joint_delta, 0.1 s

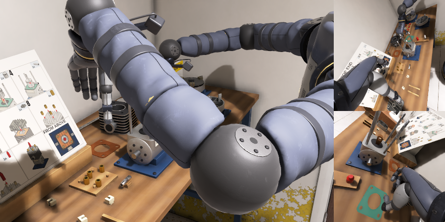R joints 72 53 -78 97 90 -53 -18, 560 -183 864, 0 0 -100, 54 84 0, 30, tips 16 15 110, 16 76 108, 6 44 75, -10 40 66, -21 39 60. L joints 96 62 -71 99 109 -78 -18, 515 244 1092, 0 0 -100, -52 85 0, 96, tips 15 12 123, 21 -106 124, 4 -106 125, -13 -107 122, -28 -104 102. Torso joints 629. Base. Camera 225 841 1380, 24 -88 -42, -97 -26 -1

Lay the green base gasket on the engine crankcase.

R494498500496504503486491t500508497i500496500m500500499r500500500l500500500
